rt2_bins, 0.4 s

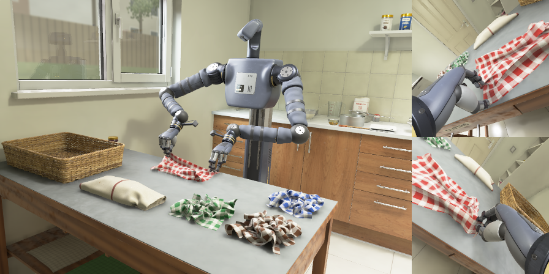R 513 -205 47, 18 2 -98, 98 9 18, 0, tips 20 51 120, 26 61 127, 5 39 118, -10 43 56, -22 42 51. L 494 71 23, 27 3 -96, -96 -10 -27, 38, tips 15 -20 125, 23 -73 126, 7 -73 125, -10 -40 66, -21 -39 60. Base. Camera 1664 813 463, -81 -55 -21, -57 82 4

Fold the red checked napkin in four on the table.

0 116 128 125 128 128 128 255 128 128 128 128 128 128 128 128 128 128 128 128 128 128 128 130 128 143 128 128 128 152 128 127 128 128 128 128 128 128 128 128 128 128 128 128 128 128 128 128
